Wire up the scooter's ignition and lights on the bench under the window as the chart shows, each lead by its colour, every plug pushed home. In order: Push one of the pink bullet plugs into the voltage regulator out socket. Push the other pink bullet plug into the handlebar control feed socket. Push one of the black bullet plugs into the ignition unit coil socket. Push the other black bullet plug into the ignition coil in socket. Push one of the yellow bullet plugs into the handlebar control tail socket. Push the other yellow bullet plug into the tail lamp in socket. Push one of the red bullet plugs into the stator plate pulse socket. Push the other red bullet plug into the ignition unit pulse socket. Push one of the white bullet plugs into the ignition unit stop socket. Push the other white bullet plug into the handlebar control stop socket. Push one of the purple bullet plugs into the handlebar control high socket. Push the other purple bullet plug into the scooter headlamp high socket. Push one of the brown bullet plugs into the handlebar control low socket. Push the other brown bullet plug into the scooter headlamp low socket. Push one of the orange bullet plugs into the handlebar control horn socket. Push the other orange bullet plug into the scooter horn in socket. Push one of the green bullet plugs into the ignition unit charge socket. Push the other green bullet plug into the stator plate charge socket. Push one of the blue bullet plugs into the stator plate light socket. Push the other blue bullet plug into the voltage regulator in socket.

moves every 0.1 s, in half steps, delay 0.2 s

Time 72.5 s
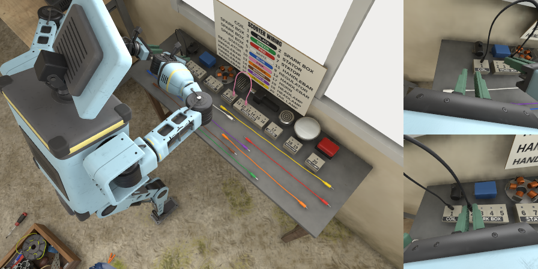C565 R460775479543564563582500443010e479726380 L427769489565563543555500416018e322716492

hold
hold
R500500500
hold
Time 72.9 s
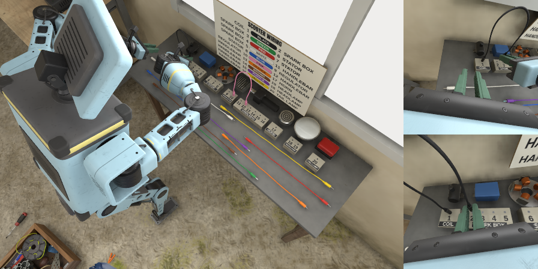C565 R462778481543564563583500444010e477728381 L424767489565563543555500416018e318715491

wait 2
R499504503
R499508503
R499510503 L500500500
R500510500
R500512500
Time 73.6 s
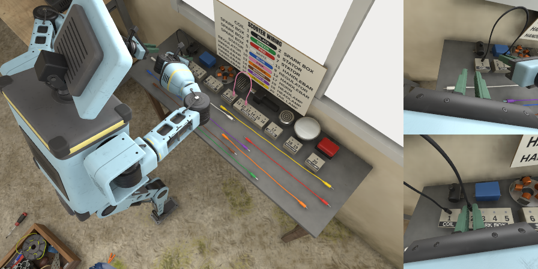C565 R462779482543564563583500444010e476729382 L424767489565563543555500416018e318715491

R502512499
R500510500
R500508500
R500510500
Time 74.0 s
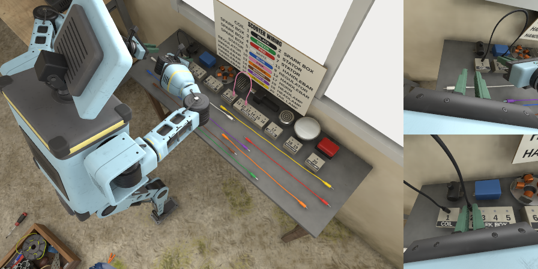C565 R462782482543564563583500444010e476730382 L424767489565563543555500416018e318715491

R499512498
R499514498
R499516498
R499514498
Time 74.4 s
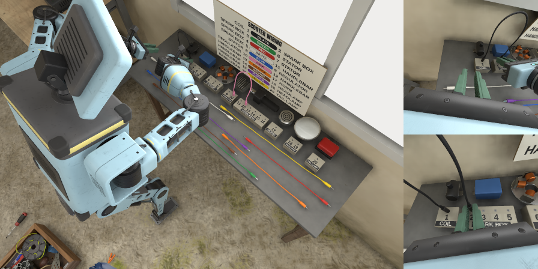C565 R462783482543564564583501444010e475731382 L424767488565563543555500416018e318715491

R499518498
R500520500
R500522500
hold
